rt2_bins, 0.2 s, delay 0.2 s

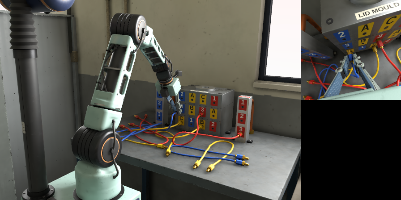R 654 89 118, 54 0 -84, 0 -100 0, 17. Base. Camera -515 -555 474, 81 55 -23, 56 -83 0

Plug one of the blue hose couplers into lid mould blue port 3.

0 133 128 128 128 128 128 255 128 128 128
